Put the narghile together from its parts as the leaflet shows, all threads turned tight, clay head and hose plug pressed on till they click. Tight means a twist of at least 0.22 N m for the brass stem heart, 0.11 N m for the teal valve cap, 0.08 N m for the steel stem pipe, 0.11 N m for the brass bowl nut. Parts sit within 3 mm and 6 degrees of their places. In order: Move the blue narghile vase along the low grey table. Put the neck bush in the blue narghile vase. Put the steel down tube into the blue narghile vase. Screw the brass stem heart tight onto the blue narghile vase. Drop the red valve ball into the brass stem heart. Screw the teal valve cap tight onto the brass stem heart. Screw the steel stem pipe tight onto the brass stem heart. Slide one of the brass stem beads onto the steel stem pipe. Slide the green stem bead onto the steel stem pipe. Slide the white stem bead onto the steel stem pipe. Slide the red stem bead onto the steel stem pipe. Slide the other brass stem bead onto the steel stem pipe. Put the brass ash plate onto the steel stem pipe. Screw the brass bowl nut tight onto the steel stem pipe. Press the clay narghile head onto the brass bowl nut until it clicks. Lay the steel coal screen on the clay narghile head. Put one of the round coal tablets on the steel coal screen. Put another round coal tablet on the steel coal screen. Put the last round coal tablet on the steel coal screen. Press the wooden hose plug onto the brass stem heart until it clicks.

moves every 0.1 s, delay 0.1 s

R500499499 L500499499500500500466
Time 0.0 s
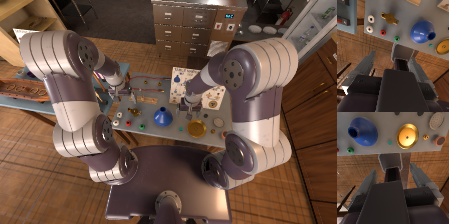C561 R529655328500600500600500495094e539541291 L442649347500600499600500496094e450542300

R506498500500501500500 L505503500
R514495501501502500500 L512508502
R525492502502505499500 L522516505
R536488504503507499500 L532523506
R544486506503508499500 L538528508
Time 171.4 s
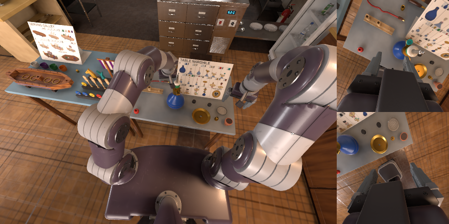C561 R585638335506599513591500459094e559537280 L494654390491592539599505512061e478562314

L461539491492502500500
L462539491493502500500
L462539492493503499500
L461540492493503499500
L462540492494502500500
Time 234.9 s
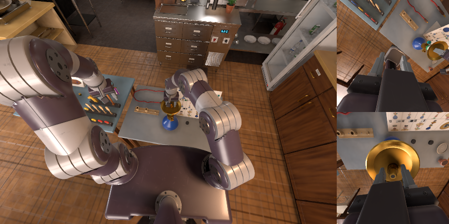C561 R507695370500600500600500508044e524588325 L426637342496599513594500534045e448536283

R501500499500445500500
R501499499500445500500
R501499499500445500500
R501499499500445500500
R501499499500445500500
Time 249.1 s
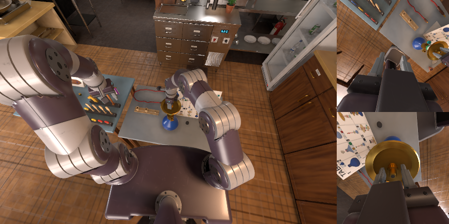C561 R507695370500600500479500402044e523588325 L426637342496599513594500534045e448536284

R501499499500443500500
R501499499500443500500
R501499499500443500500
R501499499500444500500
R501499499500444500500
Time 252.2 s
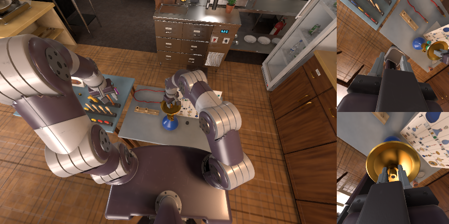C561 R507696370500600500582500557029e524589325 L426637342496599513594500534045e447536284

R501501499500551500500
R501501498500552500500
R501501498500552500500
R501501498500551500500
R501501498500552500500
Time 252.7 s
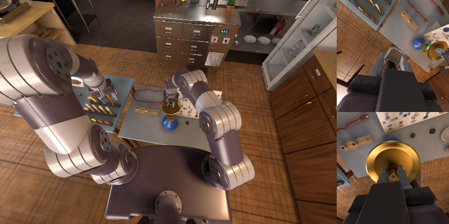C561 R507696370500600500593500464029e524589325 L426637342496599513594500534045e447536284

R501501498500552500500
R501501498500551500500
R501501499500552500500
R501501499500553500500
R501500499500548500500
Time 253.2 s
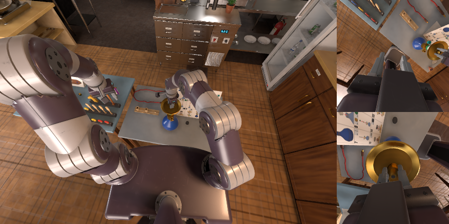C561 R507696370500600500512500401027e524589325 L426637342496599513594500534045e447536284

R501500499500530500500
R500500499500511500500
hold
hold
R501500499500500500517
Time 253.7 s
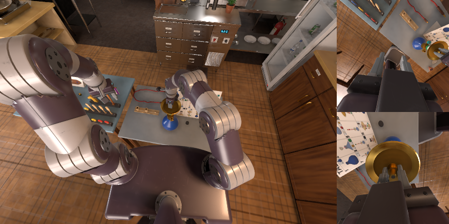C561 R507696370500600500476500403027e523589325 L426637342496599513594500534045e447536284

hold
hold
hold
R501497498
R501487498
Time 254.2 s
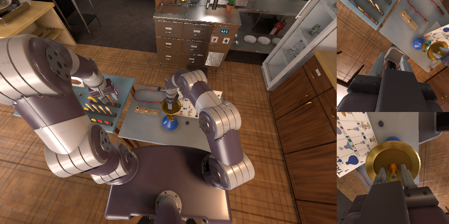C561 R507696370500600500476500403044e524589325 L426637342496599513594500534045e448536284

R502476498500500500532
R511470494
R522473489500499500500
R536489483500498500500
R547508478500498500500
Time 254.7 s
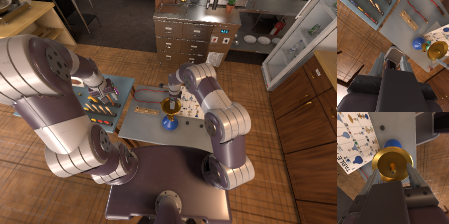C561 R516685366500600500478500403076e530577321 L426637342496599513594499534045e448536284

R551518475500498500500
R552520475499498500500
R550521475499498499500
R549523475500497499500
R548526476
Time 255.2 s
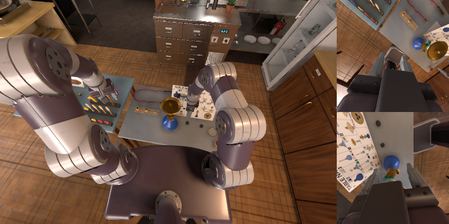C561 R540695354500600500481500402076e541576320 L426637342496599513594500534045e447536284

R547529476500498499500
R546532476500497499500
R544533478500497499500
R543536479500497499500
R541538479
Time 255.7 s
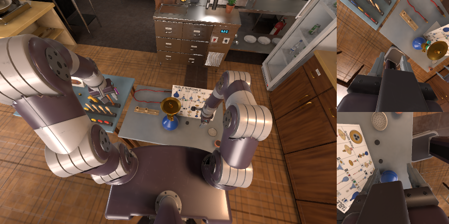C561 R564712342500600500486500401076e559586322 L426637342496599513594500534045e447536284

R540539479501498500500
R540539480501497500500
R539541480500497499500
R537542480500497499500
R537542481501497499500
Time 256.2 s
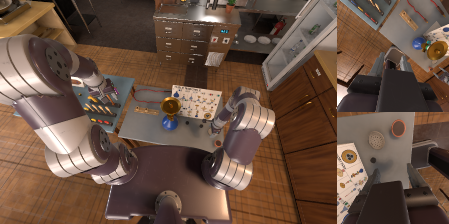C561 R587736330499600499492499400076e581611319 L426637342496599513594500534045e447536284

R537541481501498499500
R534538482501498499500
R529532484
R522523488500499499500
R514514493
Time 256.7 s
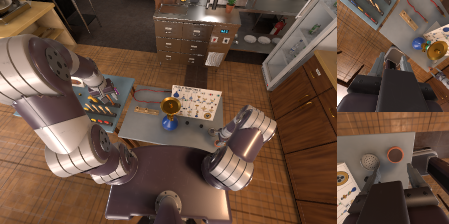C561 R603754323499600500495500400076e592628312 L426637342496599513594500534045e447536284

R506507496
hold
hold
hold
hold
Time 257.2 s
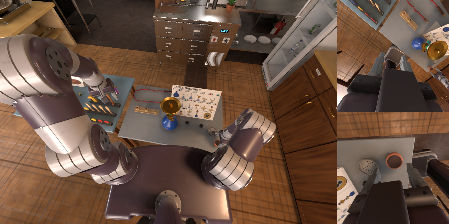C561 R606757321500600500495500400076e594632309 L426637342496599513594500534045e447536284

hold
hold
R499499500
hold
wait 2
R502507497501499500500
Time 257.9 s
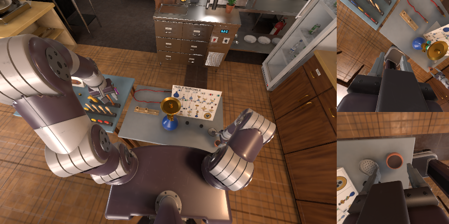C561 R605757322500600500495500400076e594632309 L426637342496599513594500534045e447536284

R504516494
R503520494
R502521496
R501519498
R500515499500500499460
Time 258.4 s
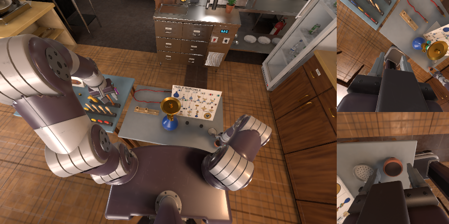C561 R607766320500600500496500400076e593641306 L426637342496599513594500534045e447536284

R499508499500500499460
R499502499500500500460
R499500499501500500490
R499498499501500500490
R499488500500500500490
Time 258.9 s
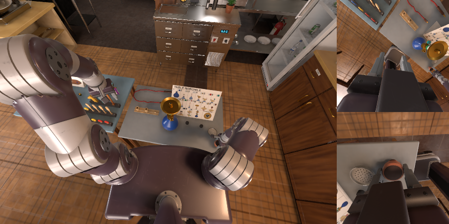C561 R607769320500600500496500400057e593646305 L426637342496599513594500534045e447536284

R497475501
R486464503
R473458505
R464456506e477456514 Le500501500
R459458507e467460506 Le500502500
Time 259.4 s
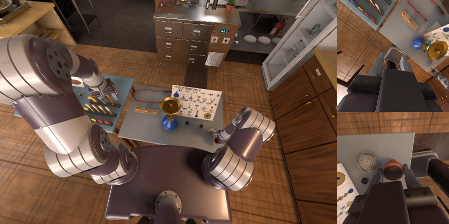C561 R599753322501600501496501400057e591630311 L426637342495599513594500534045e447536284

R458459509e462462503 Le500502500
R458460508e464462505 Le500502500
R458460508
R458460508
R458459509
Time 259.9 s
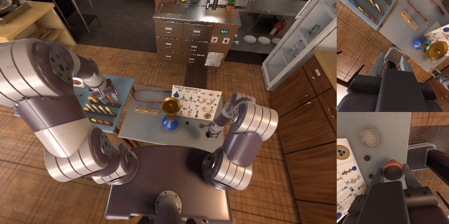C561 R577732327500600501496501400057e573609314 L426637342496599513594500534045e447537284

R458459508
R458460508
R458459508e465466489
R458460508
R458459508500501501500
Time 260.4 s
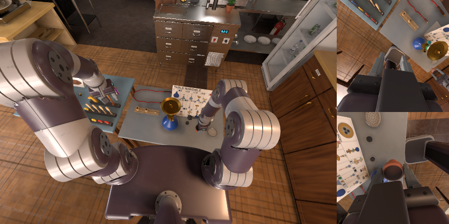C561 R554710332501600501496501400057e554588314 L426638342496599513594500534045e447537284

R458459508
R458460509
R458460509
R458458508
R458458507
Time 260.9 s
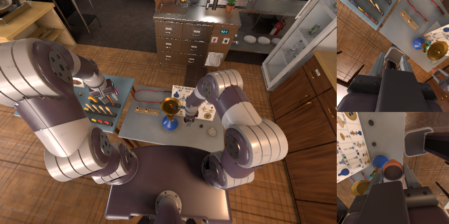C561 R532688337501600501495501400057e539571306 L426638342496599513594500534045e447537284

R459460507
R464465507
R471471506
R481481503
R490489502
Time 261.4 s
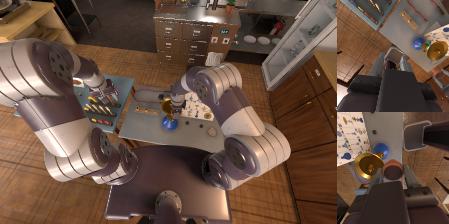C561 R513670341500600501495501400057e531561300 L426638342496599513594500534045e448537284

R496494500
R499497499
hold
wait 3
R502499499
R502499498
